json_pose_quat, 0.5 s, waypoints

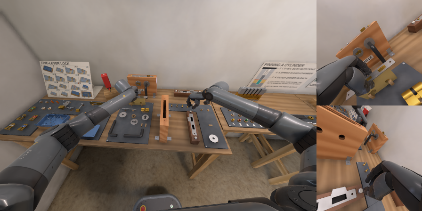R 621 -274 93, 0 0 -100, 80 60 0, 11, tips 17 33 124, 25 61 124, 6 61 125, -13 40 67. L 757 122 81, 10 -1 -100, -98 14 -10, 8, tips 17 -35 122, 25 -60 124, 6 -60 124, -13 -42 57. Base. Camera 133 -6 614, 70 -5 -71, -7 -100 0
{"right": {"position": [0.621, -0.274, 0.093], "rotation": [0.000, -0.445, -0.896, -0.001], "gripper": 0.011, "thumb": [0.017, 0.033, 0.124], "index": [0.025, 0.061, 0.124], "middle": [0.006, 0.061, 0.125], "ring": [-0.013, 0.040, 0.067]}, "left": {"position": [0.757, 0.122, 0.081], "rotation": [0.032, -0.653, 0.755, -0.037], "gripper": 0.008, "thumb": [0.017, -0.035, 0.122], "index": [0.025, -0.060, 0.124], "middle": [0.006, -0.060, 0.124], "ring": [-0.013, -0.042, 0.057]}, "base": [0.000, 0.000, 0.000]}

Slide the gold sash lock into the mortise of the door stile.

{"right": {"position": [0.620, -0.274, 0.094], "gripper": 0.012, "ring": [-0.013, 0.040, 0.066]}, "left": {"position": [0.745, 0.113, 0.151], "rotation": [0.031, -0.681, 0.730, -0.033], "gripper": 0.000, "thumb": [0.024, -0.076, 0.098], "index": [0.023, -0.036, 0.113], "middle": [0.006, -0.037, 0.111]}, "base": [0.000, 0.000, 0.001]}
